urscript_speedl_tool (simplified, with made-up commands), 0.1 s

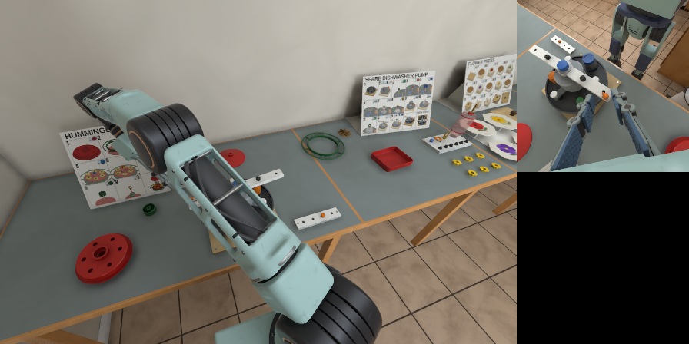R -243 487 450, 59 77 -25, -32 -6 -94, 34. Base. Camera 727, 0 71 70, 100 0 0

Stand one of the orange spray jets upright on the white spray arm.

speedl(in_tool([-0.019, 0.033, -0.001, 0.57, 0.22, -0.50]), a=5)
rq_move(193)
set_base([0.000, 0.000, 0.00])
